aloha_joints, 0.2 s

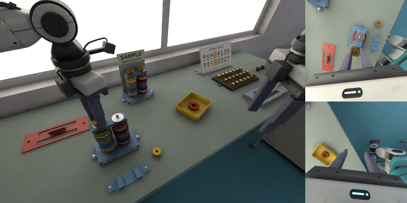R joints 140 65 -123 115 -67 94 -33, 377 -320 1052, 0 0 -100, -98 21 0, 69. L joints 106 36 -91 105 105 -95 -155, 428 137 1023, 0 0 -100, -69 -73 0, 31. Torso joints 351. Base. Head -4 41. Camera 154 -6 1328, 75 -6 -66, -8 -100 0
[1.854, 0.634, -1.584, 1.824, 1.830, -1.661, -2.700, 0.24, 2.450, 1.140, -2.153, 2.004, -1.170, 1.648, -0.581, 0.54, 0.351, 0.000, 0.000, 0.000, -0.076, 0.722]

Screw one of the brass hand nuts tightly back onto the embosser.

[1.832, 0.635, -1.556, 1.824, 1.817, -1.678, -2.975, 0.36, 2.449, 1.140, -2.154, 2.005, -1.170, 1.648, -0.580, 0.54, 0.351, 0.000, 0.000, 0.000, -0.076, 0.722]
